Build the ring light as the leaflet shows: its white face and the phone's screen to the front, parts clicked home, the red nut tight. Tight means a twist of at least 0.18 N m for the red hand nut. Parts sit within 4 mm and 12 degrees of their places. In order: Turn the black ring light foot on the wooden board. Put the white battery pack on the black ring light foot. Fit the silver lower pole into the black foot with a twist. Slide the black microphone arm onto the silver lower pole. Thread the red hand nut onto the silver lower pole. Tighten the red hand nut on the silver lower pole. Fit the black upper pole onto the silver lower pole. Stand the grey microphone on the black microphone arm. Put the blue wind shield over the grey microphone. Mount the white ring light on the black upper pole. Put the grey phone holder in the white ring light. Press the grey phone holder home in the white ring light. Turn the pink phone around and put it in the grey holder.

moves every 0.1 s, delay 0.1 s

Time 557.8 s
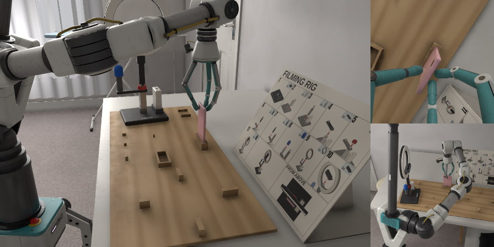C523 R513582485500600500598500521018t500476699i509505699m490506700e445527429

R498501501
hold
hold
hold
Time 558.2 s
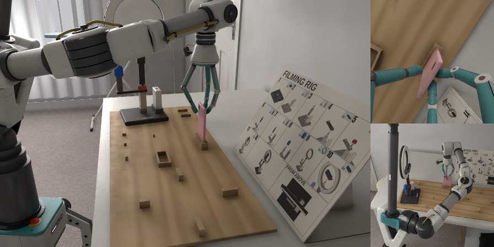C523 R513583485500600500598500521018t500476699i509506699m490506700e445528428

Rt500502500i498499500m503498499
Rt500504500i496497500m505497499
Rt500504500m505497500
Rt500504500i496498500m504498500
Rt500504500i496498500m504498500
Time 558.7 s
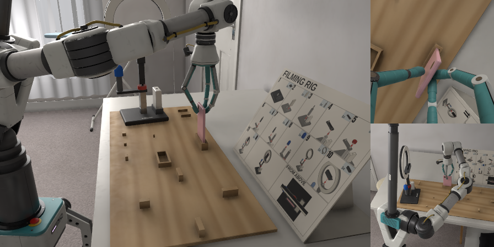C523 R513583485500600500598500521010t500480699i506503700m494503700e445528428

Rt500504501
Rt500504500
Rt500501500
Rt500505498i490495496m510495496
Rt500511495i484491492m516491492
